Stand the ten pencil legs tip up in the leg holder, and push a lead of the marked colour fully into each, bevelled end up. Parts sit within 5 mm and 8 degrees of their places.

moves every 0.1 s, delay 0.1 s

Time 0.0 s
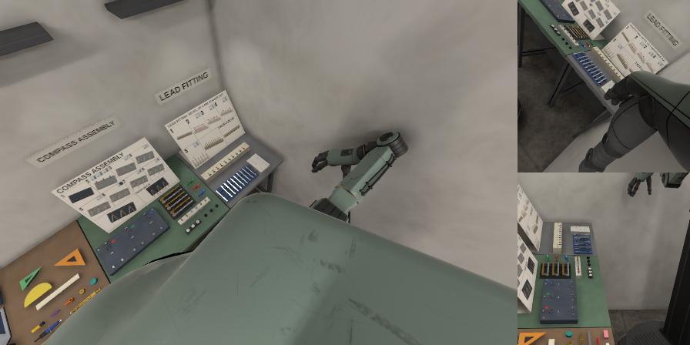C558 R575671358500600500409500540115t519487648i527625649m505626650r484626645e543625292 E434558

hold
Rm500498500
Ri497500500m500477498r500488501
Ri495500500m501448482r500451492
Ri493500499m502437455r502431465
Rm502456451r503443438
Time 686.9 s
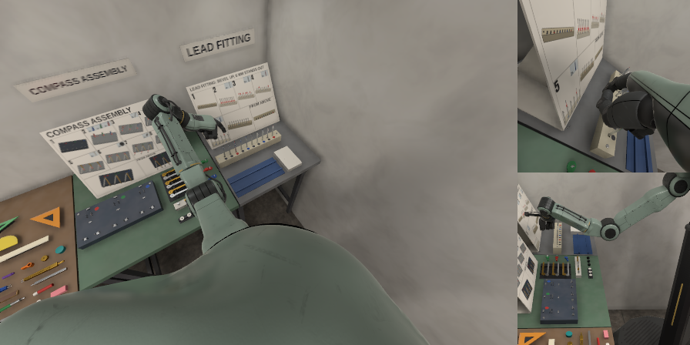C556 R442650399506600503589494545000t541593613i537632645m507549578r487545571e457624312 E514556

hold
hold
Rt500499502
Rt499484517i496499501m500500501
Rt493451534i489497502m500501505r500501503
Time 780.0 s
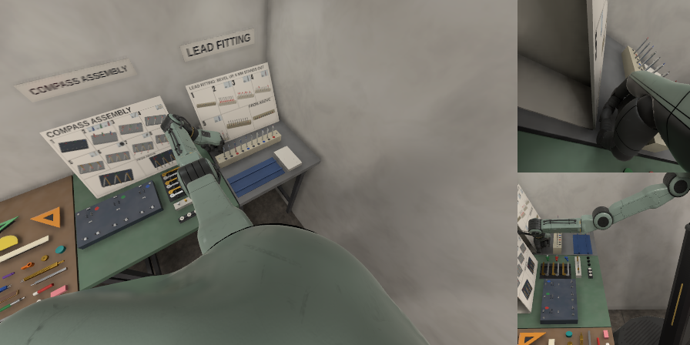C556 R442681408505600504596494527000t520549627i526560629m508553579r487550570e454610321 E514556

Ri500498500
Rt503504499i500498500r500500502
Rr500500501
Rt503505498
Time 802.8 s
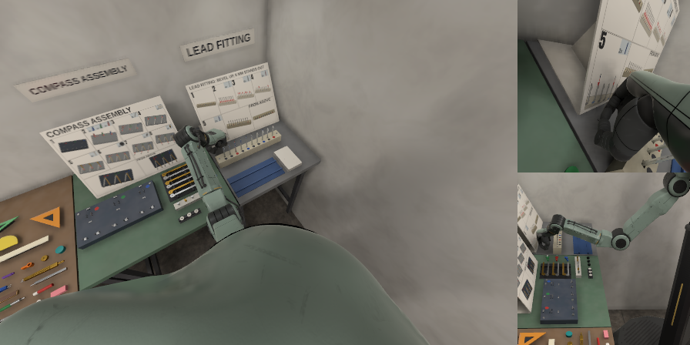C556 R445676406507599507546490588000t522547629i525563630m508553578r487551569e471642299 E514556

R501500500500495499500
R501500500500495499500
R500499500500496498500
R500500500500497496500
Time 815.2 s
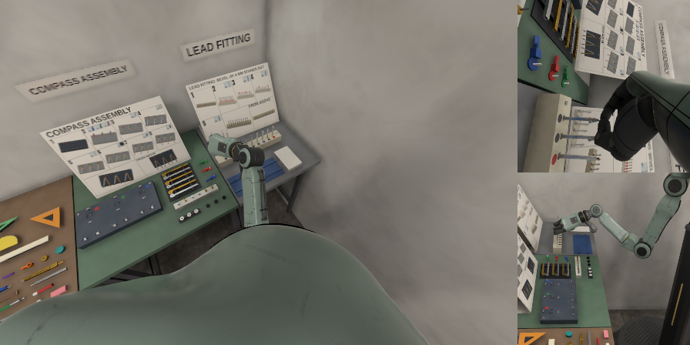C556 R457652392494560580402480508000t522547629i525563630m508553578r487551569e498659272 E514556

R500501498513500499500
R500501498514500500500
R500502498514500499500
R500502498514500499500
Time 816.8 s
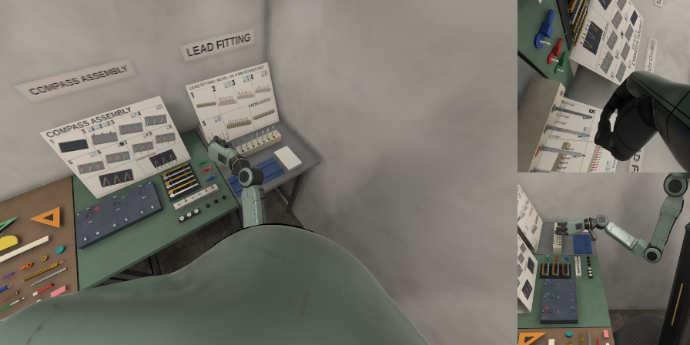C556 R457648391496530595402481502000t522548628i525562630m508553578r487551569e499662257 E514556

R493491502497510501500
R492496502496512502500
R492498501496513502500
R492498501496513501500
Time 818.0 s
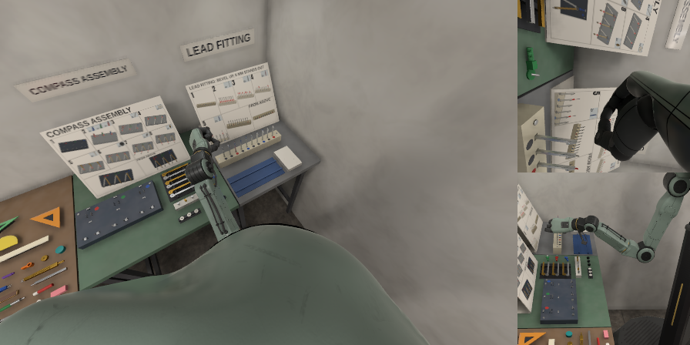C556 R448645395546547575423480560000t522548628i525562630m508553578r487551569e488659267 E514556

R489516516494522505500
R490519515496519505500
R493524511497512503500
R496527507498506501500
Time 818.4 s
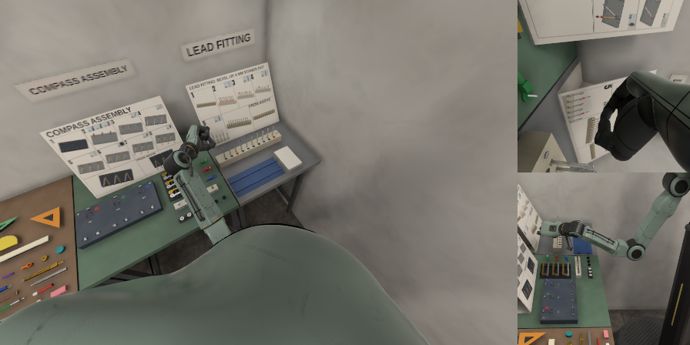C556 R445653400563556554447480582000t522548628i525562630m508553578r487551569e476653279 E514556

R498524504
R499517502
hold
R500502500
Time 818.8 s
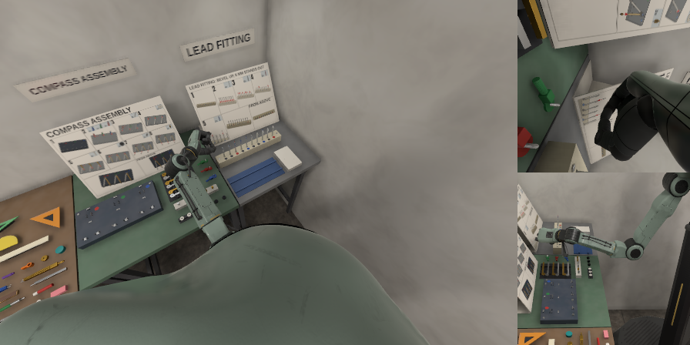C556 R444662402564557551450481584000t522548628i525562630m508553578r487551569e474652280 E514556

hold
hold
R499497497498500503500
R497493492496501507500t500501499i500501500m500500502r500499502
R494489485493501513500t500497500i499505501m500499506r500499506
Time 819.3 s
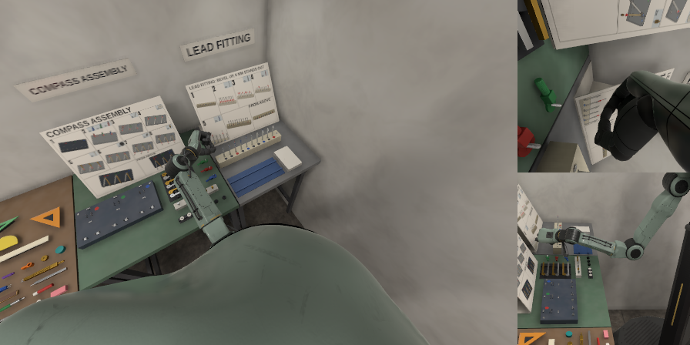C556 R443662401563559551450481584000t522548628i525562630m508553578r487551569e474652280 E514556

R491486480490501517500t500495500i499507500m500499510r500499507
R489491478488501520500i499506500r500499507
R487499477488501521500m500500506r500499505
R486505477487502522500
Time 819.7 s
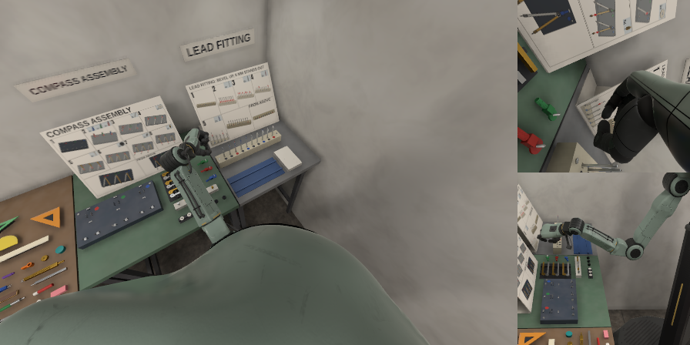C556 R439658393547578541456481587000t522543628i524569630m508552587r487549577e475652281 E514556

R485509478487502522500
R485511478487501522500
R486511478487501521500
R487511480489501520500
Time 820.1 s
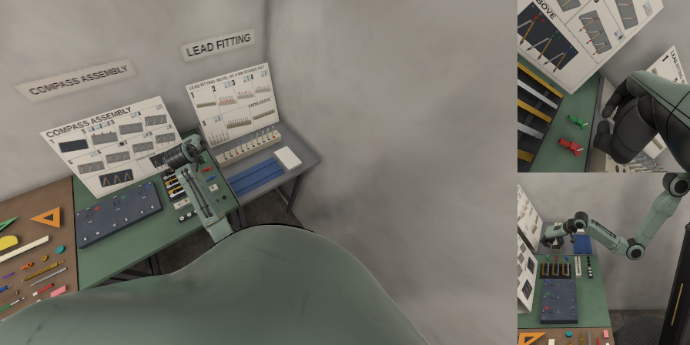C556 R431663382519595524463484592000t522543628i524571630m508552590r487549580e477653279 E514556

R489513483490501517500
R492517489493501511500
R495521495
R497521497499500501500
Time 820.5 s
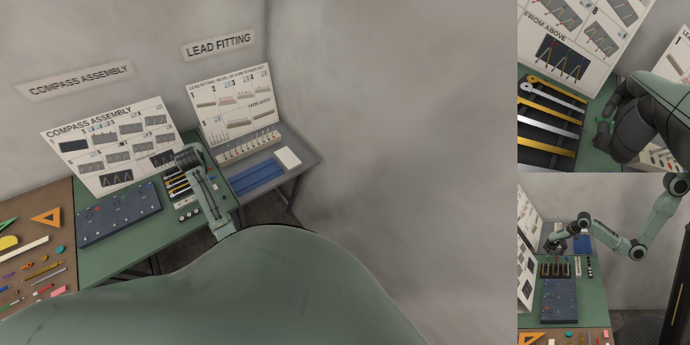C556 R425668374496599511468489594000t522543628i524571630m508552590r487549580e481655277 E514556

R498515499500500501500
R499508499
hold
R500500500
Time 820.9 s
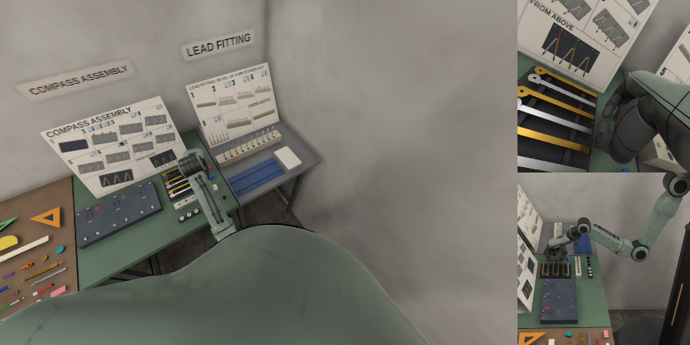C556 R424675373495599510468489594000t522543628i524571630m508552590r487549580e483656274 E514556

hold
hold
R500503501
R500507501
R500509500
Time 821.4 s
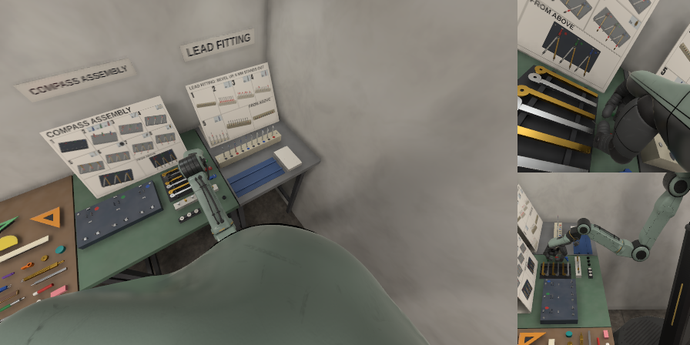C556 R424676374494599510468489594000t522543628i524571630m508552590r487549580e483657274 E514556

R500508500
R500506500
R501504500
R501503500
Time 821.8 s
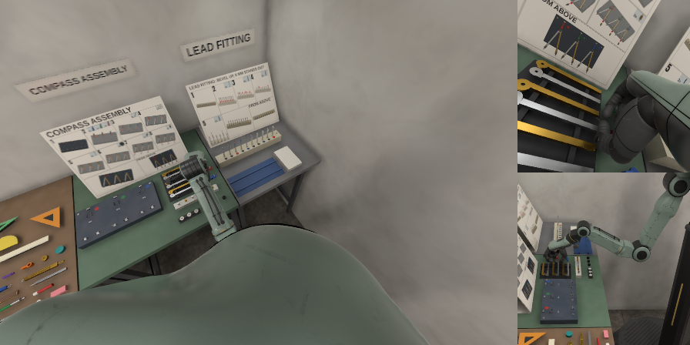C556 R424679374494599510468489594000t522543628i524571630m508552590r487549580e483657273 E514556

R500503500
R500504500
Rt499499501
Rt500499502
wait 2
R500502500t499498502
R500500500
R500499500t499498502
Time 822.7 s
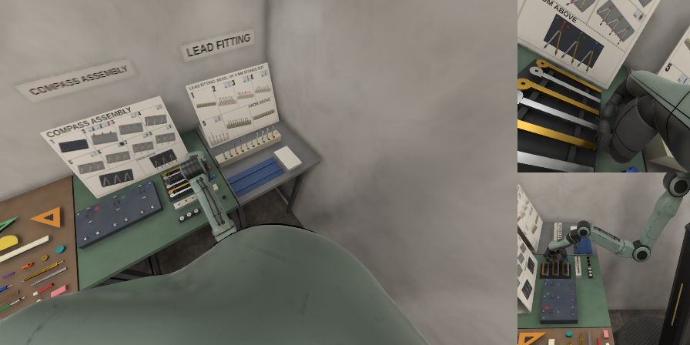C556 R424680374494599510468489594000t522544628i524571630m508552590r487549580e483657273 E514556

R501498500t500498502
Rt500498502
R501499501
R501501501t500500499
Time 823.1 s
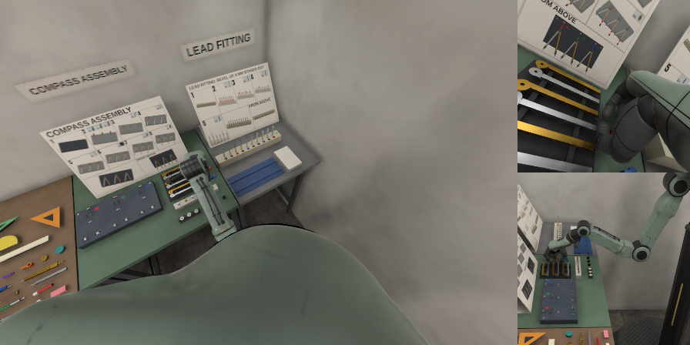C556 R424679374494599510468489594001t522542630i524571630m508552590r487549580e483657273 E514556

R501503500t500501498
R500504500
R500503500
R500503500
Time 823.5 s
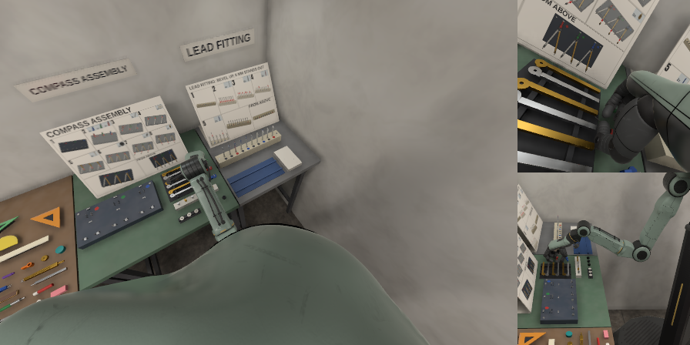C556 R425680374494599510468489594000t522543628i524571630m508552590r487549580e483657273 E514556

R500504500
Rt500500501
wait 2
R500501500t500499502
R500499500
R500498501
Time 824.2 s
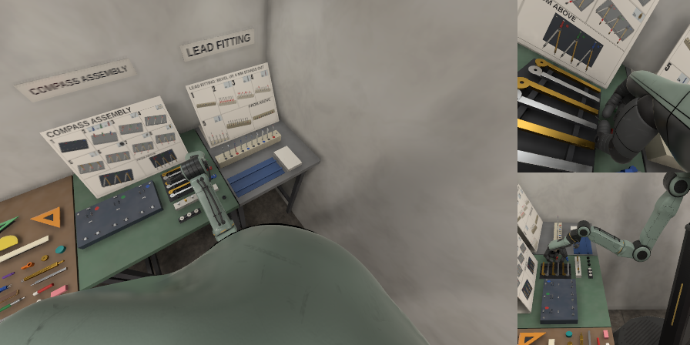C556 R425680374494599510468489594000t522543628i524571630m508552590r487549580e484657273 E514556

R500498500
R499499499
R498500498
R498501499t500500499
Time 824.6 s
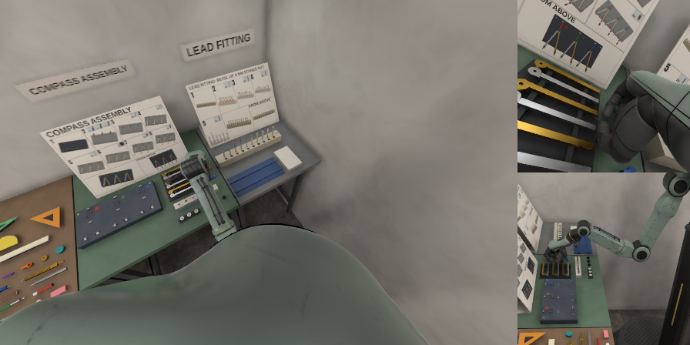C556 R425679374494599510468489594000t522542629i524571630m508552590r487549580e483657273 E514556

R499502500
R500503500
R500503500
R500503500
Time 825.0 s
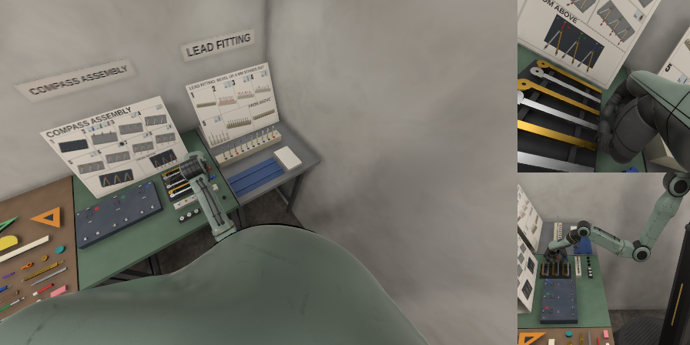C556 R424680373494599510468489594000t522543628i524571630m508552590r487549580e483657273 E514556

Rt500499501
R500504500
Rt500500501i500499500
Rt500503501i500495500
hold
R500503501t500503501i500495500
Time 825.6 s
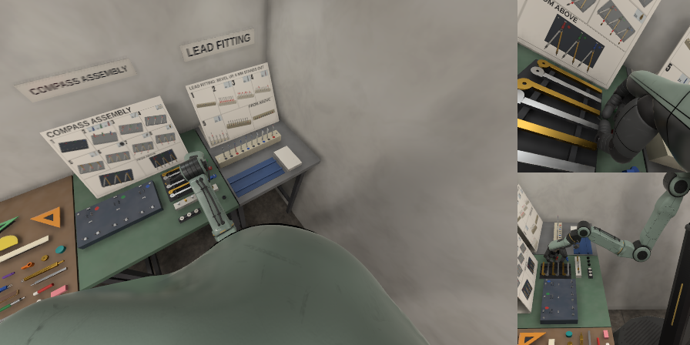C556 R424680374494599510468489594000t522545627i524568631m508552590r487549580e483657273 E514556

Ri500495500
Rt500502502
Rt500502501
Rt500503501i500498499
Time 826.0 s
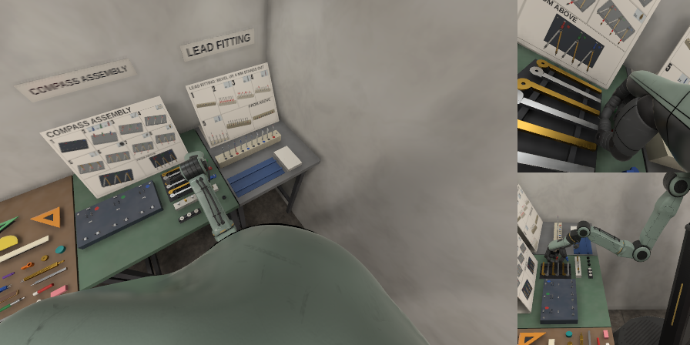C556 R424680374494599510468489594000t522548628i525564632m508552590r487549580e483657273 E514556

Rt500499500i501496498m500500499r500500499
Rt500501499i501494497m500500497r500500496
Rm500499496
Rm500500496r500500496
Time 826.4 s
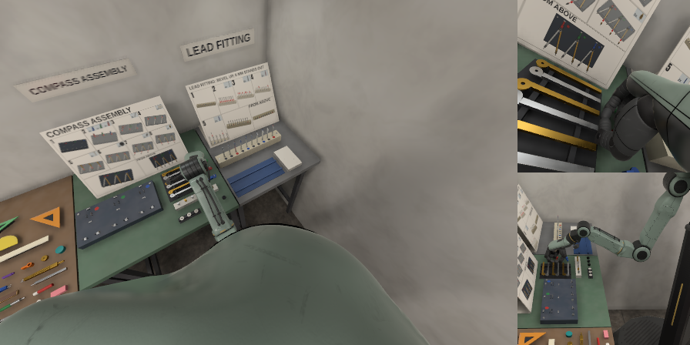C556 R424680374494599510468489594000t522548627i525563631m508552588r487549577e483657273 E514556

R500501499m500500496r500500497
R500500499m500500496r500500497
R500499499m500500496r500500497
Rm500500496r500501497
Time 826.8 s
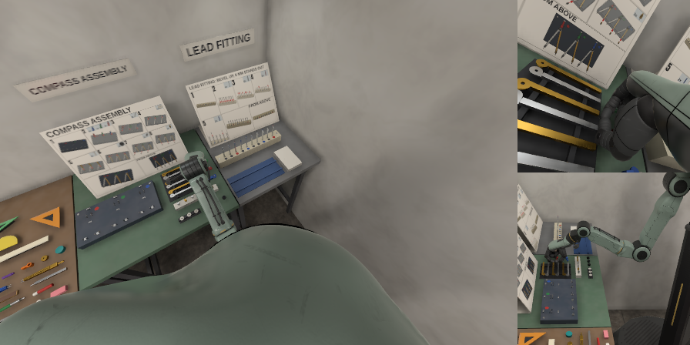C556 R424680373494599510468489594000t522548627i525563631m508552582r487549573e483657272 E514556

R500498500r500501497
R501498501m500501498
R503497502r499501499
R504497502m500501499
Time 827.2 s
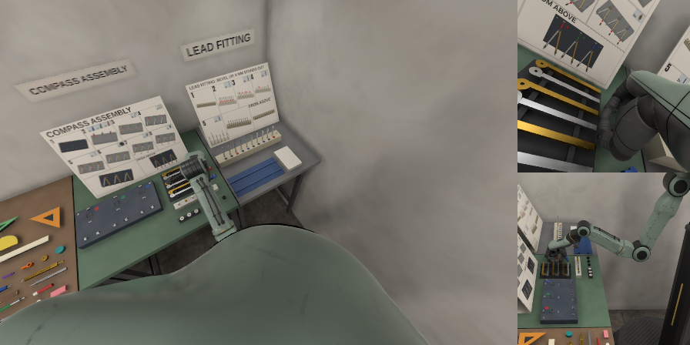C556 R425679374494599510468489594000t522548628i525562631m508553579r487550570e483657273 E514556

R503496502
R503494502
R502492502
R502492501
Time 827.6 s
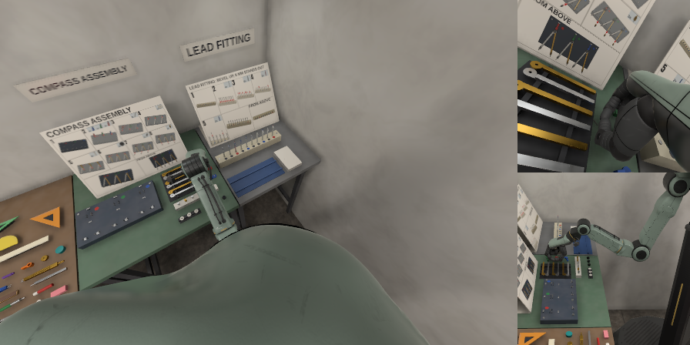C556 R426677375494599510468489594000t522548628i525562631m508553578r486551570e484657273 E514556

R501495500
hold
hold
hold
R499500499i501498498m500500501
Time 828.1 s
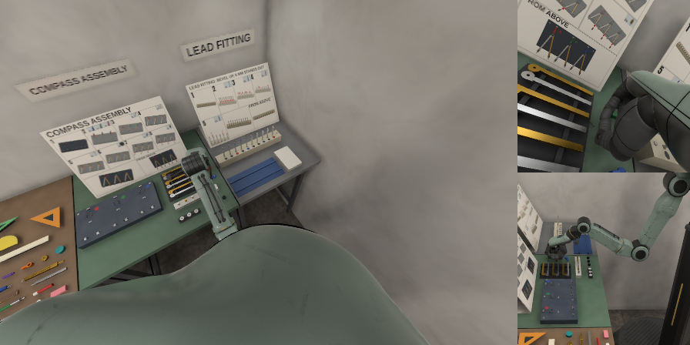C556 R426675375494599510468489594000t522548628i525562631m508553578r486551570e483656274 E514556

R498500499t500499500i500502499m500500502r501499504
R497501499t500495501i499507500m500499509r501498508
R497503499t500494501i499507500m500498510r501498508
R498505498m499500507r500499506
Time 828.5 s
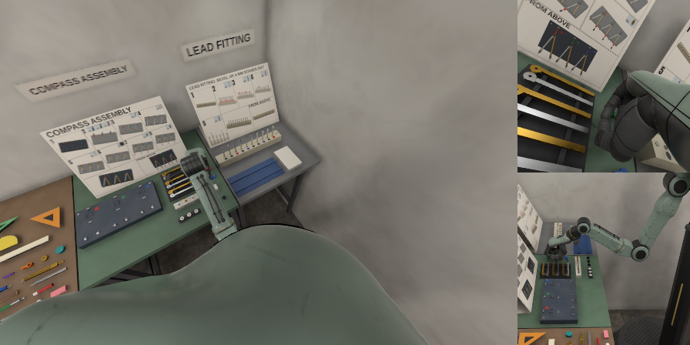C556 R425676374494599510468489594000t522545628i525567631m508552584r487549576e483656274 E514556

R499506499
R500507500m500501501
R500507500
R500506500m500500501
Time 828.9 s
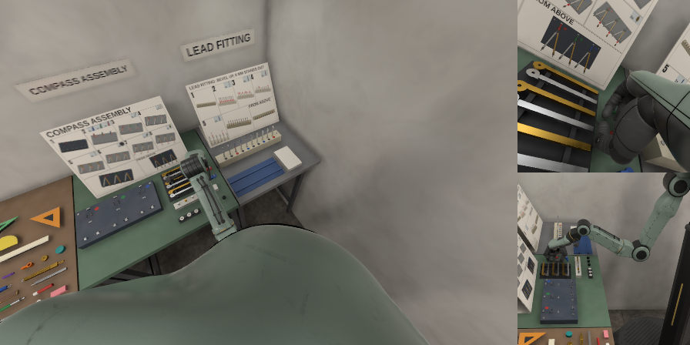C556 R425678374495599510468489594001t522542629i524570631m508552589r487548580e483657273 E514556

R500504500
R501504500
R501503500
R500503499
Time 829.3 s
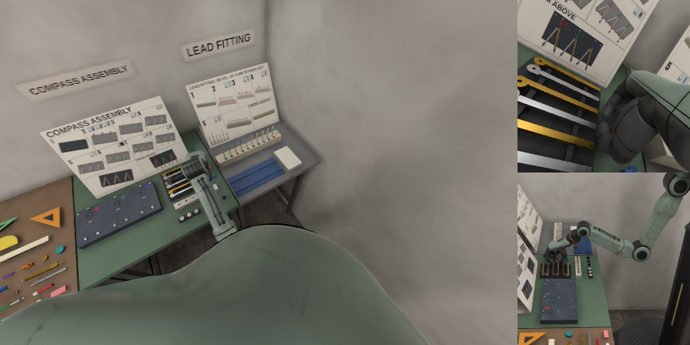C556 R425680374494599510468489594000t522542628i524570631m508552590r487548580e484657273 E514556

hold
R500504500
hold
R500504500t501499502
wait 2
R500503500
R499502500
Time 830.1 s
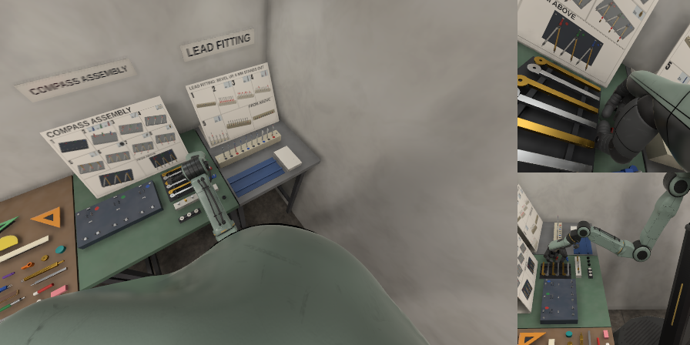C556 R425680374494599510468489594000t522543628i524570631m508552590r487548580e484657273 E514556

R499501500
hold
R499501500
Rt501498502
R499502499
R499503499
R499504499
R499505499t501498501
hold
R499505500
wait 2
